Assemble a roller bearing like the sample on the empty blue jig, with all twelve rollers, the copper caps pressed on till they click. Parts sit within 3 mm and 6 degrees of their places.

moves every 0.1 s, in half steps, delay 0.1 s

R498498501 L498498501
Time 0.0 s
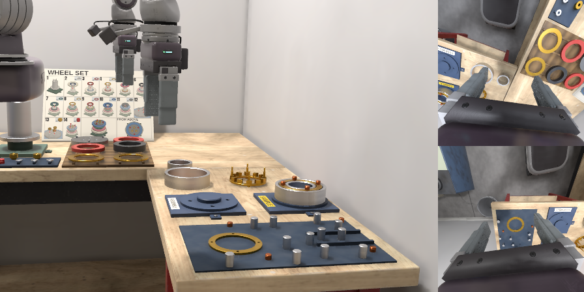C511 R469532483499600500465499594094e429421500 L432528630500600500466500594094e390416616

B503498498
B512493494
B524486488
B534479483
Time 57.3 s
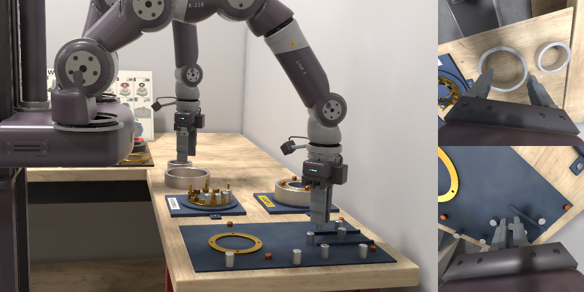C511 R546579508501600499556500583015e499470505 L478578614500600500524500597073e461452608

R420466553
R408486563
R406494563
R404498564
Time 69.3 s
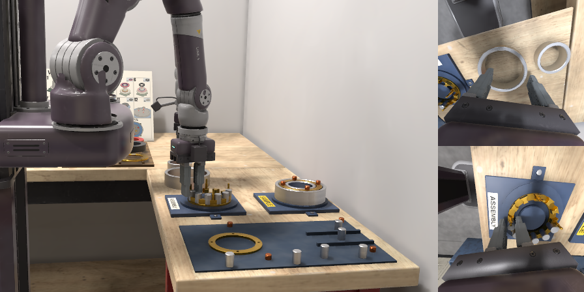C511 R483585553500600500590500543022e469462538 L477578615500600500524500597073e461452608

R499460498
R503456495
R531470485
R560488472500500500503
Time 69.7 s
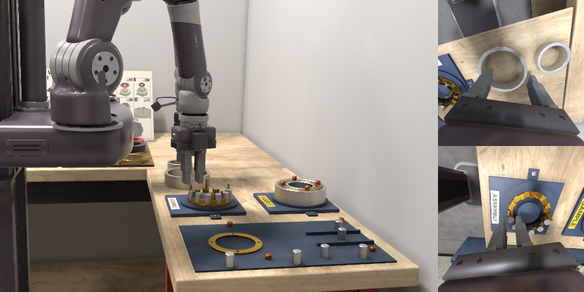C511 R485578552500600500590500543022e467456533 L477578615500600500524500597073e461452608

R582498461
R593500456
R599500454
R597498454
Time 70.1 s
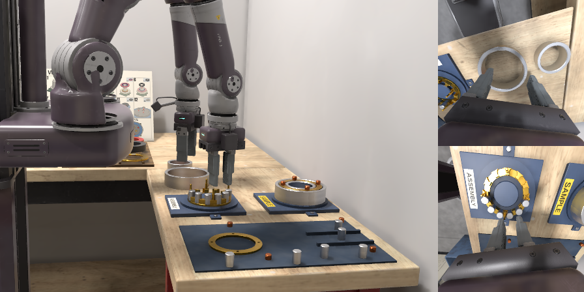C511 R504578544499600501590501543025e478458526 L478578614500600500524500597073e461452608

R599498454
R597498454499502496503
R599498454
R597498454
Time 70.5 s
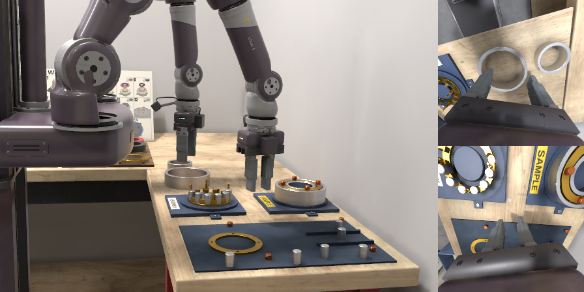C511 R525577535499600501591500543028e488463520 L477578614500600500524500597073e461452608

R599498454
R597500454
R597502454
R591508456
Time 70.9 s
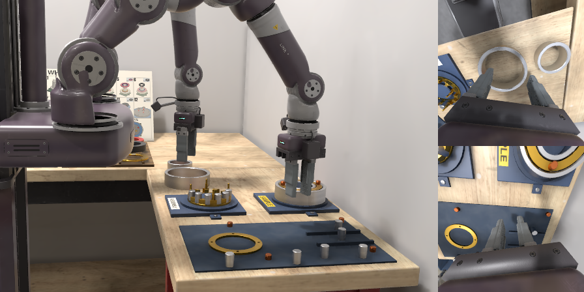C511 R546578526499600501590500543028e499471514 L477578614500600500524500597073e461452608

R578522462
R562534471
R540534482
R520524490
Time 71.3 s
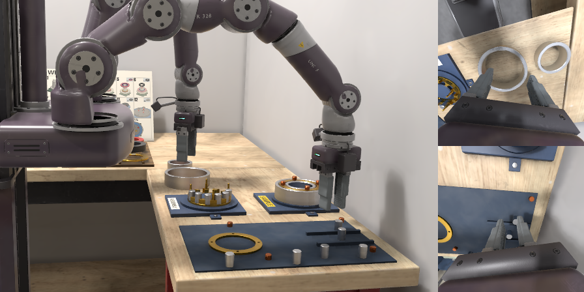C511 R560584519499600501591501542028e506483510 L478578614500600500524500597073e461452608

R507512496
hold
hold
hold
hold
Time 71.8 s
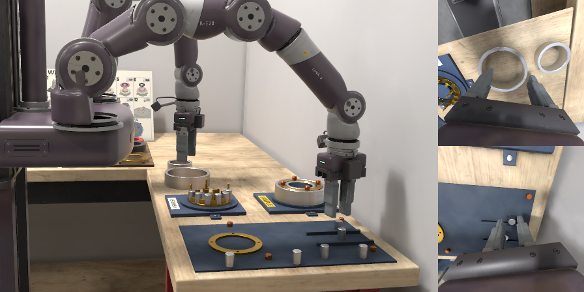C511 R561585519500600500591500543028e507485510 L477578614500600500524500597073e461452608

R499510498498498501500
R501522498
R502526499
R500522500
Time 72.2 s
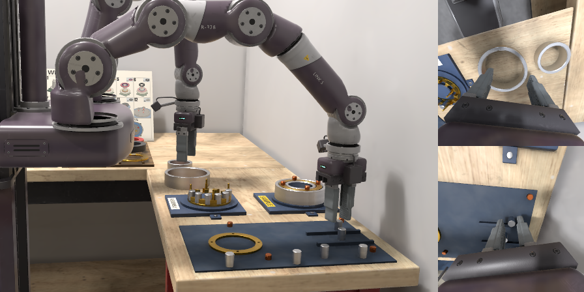C511 R562589519499600499590501543028e508488510 L477578614500600500524500597073e461452608

hold
R498502499
R498498499
R498498499500500500482
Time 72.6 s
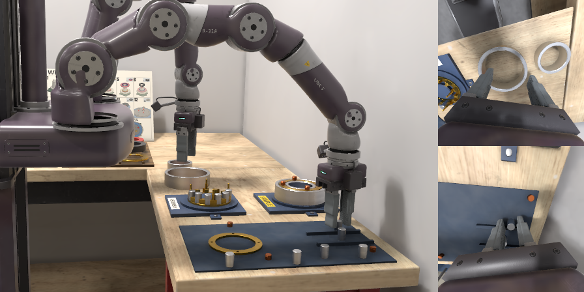C511 R562591519500600499590500543028e509489510 L477578614500600500524500597073e461452608

hold
hold
hold
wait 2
R498484501
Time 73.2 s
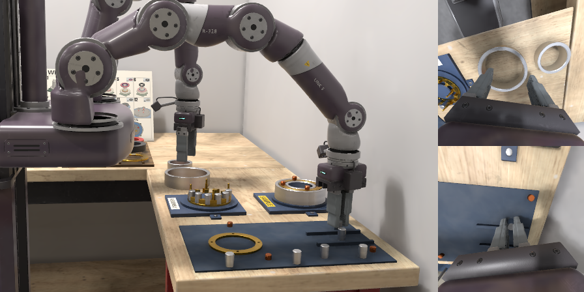C511 R562591519500600499590501543015e509489510 L477578614500600500524500597073e461452608

R496464501
R484438511
R469424522
R446436541
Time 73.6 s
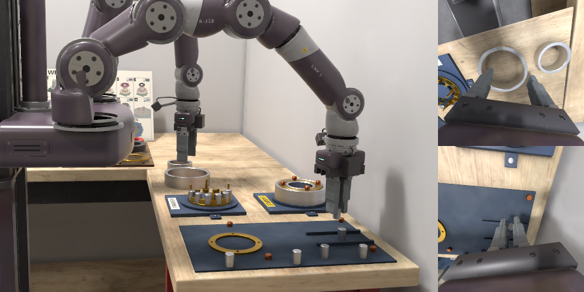C511 R559580521500600499590500543015e505479511 L478578614500600500524500597073e461452608

R425462556
R414484563
R413494566
R413498566502500501500
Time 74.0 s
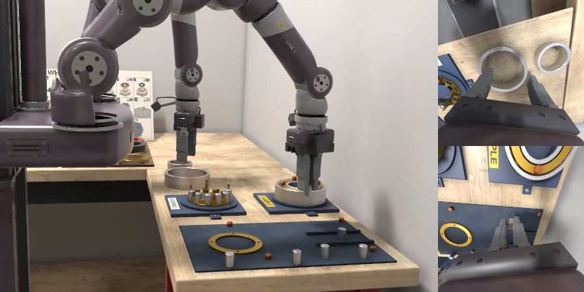C511 R542575534500600499590500543015e495468519 L477578614500600500524500597073e461452608

R413498566
R413500566
R411500566
R411500566
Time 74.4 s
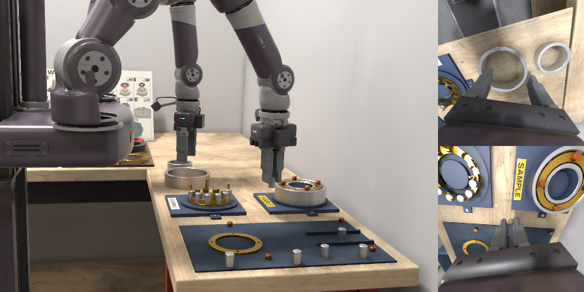C511 R524575547501600499590500543015e485463527 L477578614500600500524500597073e461452608

R413500564
R420500559
R431498550
R450500536
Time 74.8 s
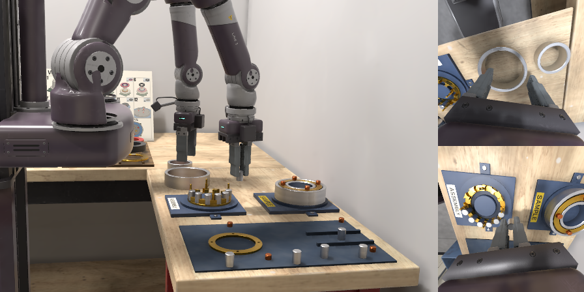C511 R507575560501600499590500543015e476460534 L477578615500600500524500597073e461452608

R471500521
R484504509
R494506502
R498504499
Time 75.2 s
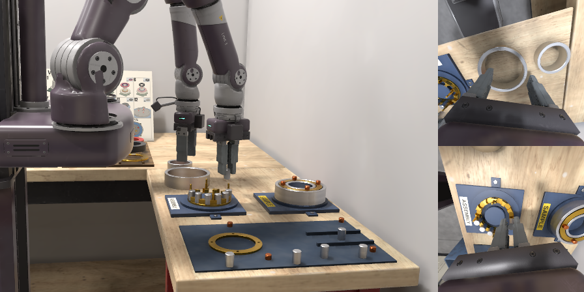C511 R503576563500600500590500543015e475461536 L477578615500600500524500597073e461452608

R499502498
hold
R498500499
hold
hold
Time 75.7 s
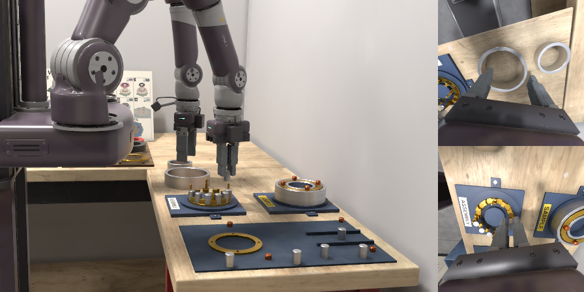C511 R503576563500600500590500543015e475461536 L477578615500600500524500597073e461452608

hold
R499514498
R499530498
R499538498
R500536500
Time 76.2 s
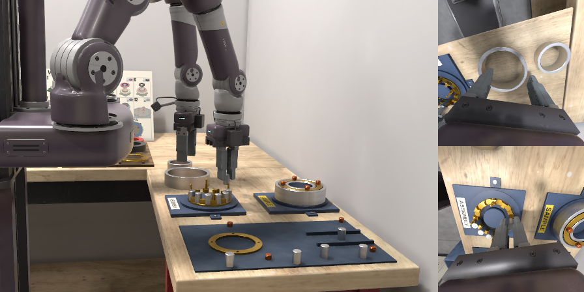C511 R503582563500600500590500543015e477465538 L477578615500600500524500597073e461452608

R498528499
R498520499
hold
hold
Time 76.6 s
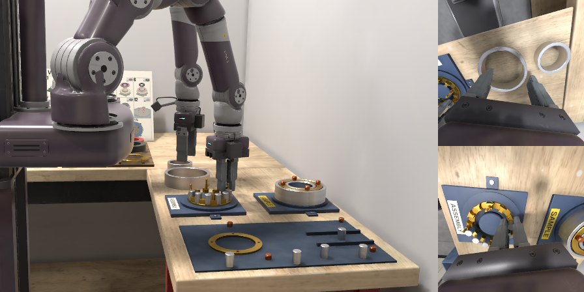C511 R503586563500600500590500543015e479468540 L477578614500600500524500597073e461452608

R499500498500500500510
R499500498500500500507
hold
hold
hold
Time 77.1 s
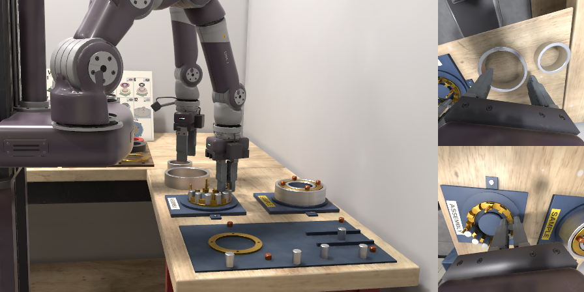C511 R503587563500600500590500543022e479468540 L477578615500600500524500597073e461452608

hold
R498496499
R498484499
R498472499
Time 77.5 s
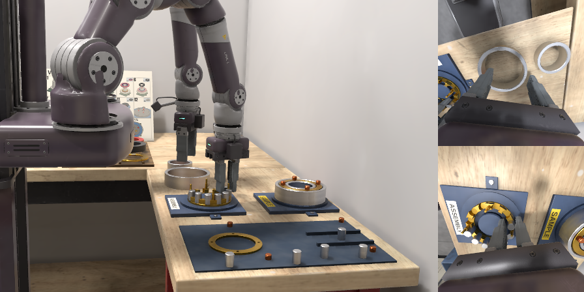C511 R503585563500600500590500543022e478468539 L477578615500600500524500597073e461452608

R499460498
R502456493
R525468472500494500500
R551486447500486500503
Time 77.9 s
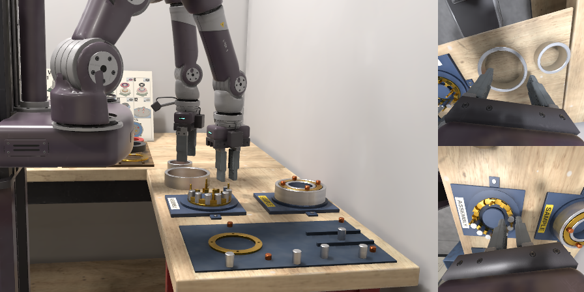C511 R507578559500600500589500546022e477462535 L477578615500600500524500597073e461452608

R571498429500480500500
R578500418500478500500
R579498414498478501500
R579498414498476499500
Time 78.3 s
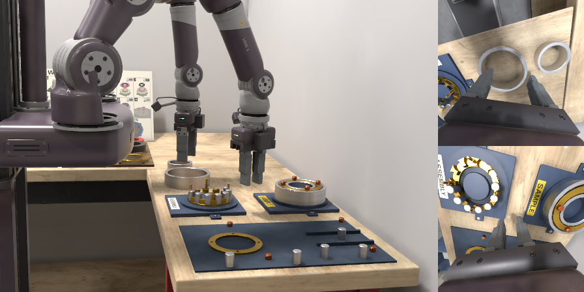C511 R521578545499600500582501558025e486464526 L478578614500600500524500597073e461452608

R579498416499476498500
R577500416499476498503
R579498416498478499500
R579498416498478499500
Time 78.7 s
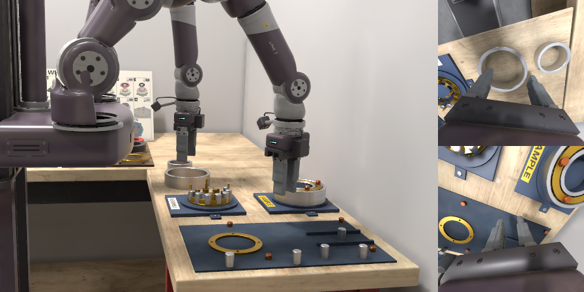C511 R538578528499600501570500571028e495468515 L477578614500600500524500597073e461452608

R580500418497478497500
R576506419499478496500
R565520431499482498500
R552534443498488499500
